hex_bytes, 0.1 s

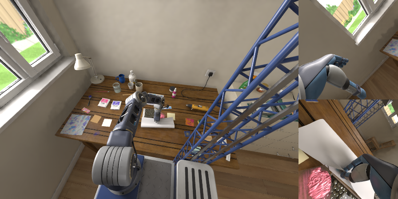R 78 946 531, -2 99 13, -16 13 -98, 0, tips 13 33 105, 14 47 106, 5 37 61, -8 34 55. L -537 369 116, 0 100 0, 99 0 -17, 81, tips 13 10 103, 18 -89 104, 3 -89 105, -11 -90 102. Camera 964, 0 77 64, 100 0 0

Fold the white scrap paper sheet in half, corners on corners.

8017F381182781C7B3ED98017F080780080D8098008008008008008007FF800800800800800000800800800800800800800800800800800800
